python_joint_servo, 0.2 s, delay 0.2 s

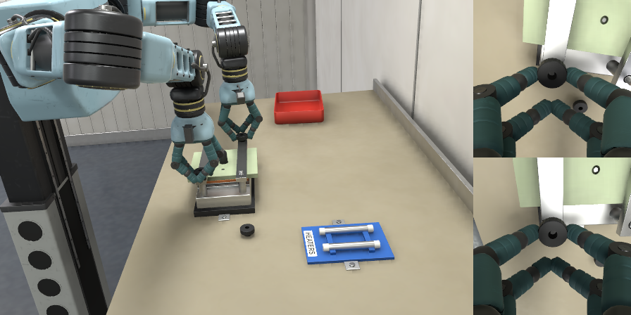R joints 104 51 -119 138 82 -72 87, 309 -148 98, 0 0 -100, 100 -2 0, 22, tips 19 -18 131, 19 20 131, -19 4 127, -19 -7 127. L joints 84 32 -96 113 -99 84 -90, 389 67 97, 0 1 -100, -99 -15 0, 22, tips 18 19 131, 19 -19 131, -19 -6 127, -19 5 127. Torso joints 779. Base. Camera 459 -1001 530, -7 90 -42, 99 4 -9
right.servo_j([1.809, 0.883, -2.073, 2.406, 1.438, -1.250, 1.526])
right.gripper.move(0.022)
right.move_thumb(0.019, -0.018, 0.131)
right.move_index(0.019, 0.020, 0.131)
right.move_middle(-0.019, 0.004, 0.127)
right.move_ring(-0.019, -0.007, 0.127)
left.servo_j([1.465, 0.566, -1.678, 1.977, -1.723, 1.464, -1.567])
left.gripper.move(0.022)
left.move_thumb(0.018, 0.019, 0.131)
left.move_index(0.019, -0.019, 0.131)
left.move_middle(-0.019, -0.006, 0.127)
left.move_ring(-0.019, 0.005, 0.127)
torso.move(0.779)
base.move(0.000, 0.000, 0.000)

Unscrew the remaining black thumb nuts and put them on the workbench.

right.servo_j([1.836, 0.807, -2.084, 2.327, 1.488, -1.218, 0.361])
right.gripper.move(0.007)
right.move_thumb(0.019, -0.004, 0.126)
right.move_index(0.019, -0.001, 0.123)
right.move_middle(-0.019, -0.002, 0.124)
right.move_ring(-0.019, -0.001, 0.124)
left.servo_j([1.411, 0.527, -1.630, 1.994, -1.755, 1.509, -0.361])
left.gripper.move(0.007)
left.move_thumb(0.019, 0.003, 0.125)
left.move_index(0.019, 0.005, 0.121)
left.move_middle(-0.019, 0.003, 0.122)
left.move_ring(-0.019, -0.004, 0.122)
